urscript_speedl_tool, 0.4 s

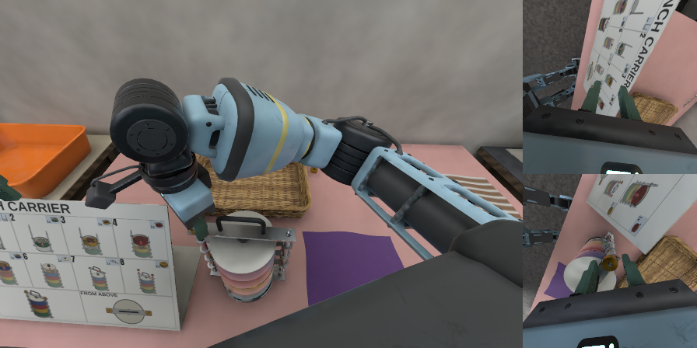R -122 328 195, -1 100 -1, -69 -1 72, 43. L -375 239 170, 0 100 0, -7 0 100, 32. Base. Head -18 46. Camera 1370, 0 72 70, 100 0 0

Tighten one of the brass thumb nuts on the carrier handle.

speedl(in_tool([0.000, 0.000, 0.000, 0.01, 0.00, -0.72]), a=5) # right
rq_move(156) # right
speedl(in_tool([0.000, 0.000, 0.000, 0.00, 0.00, 0.00]), a=5) # left
rq_move(180) # left
set_base([0.000, 0.000, 0.000])
set_head([0.00, 0.00])
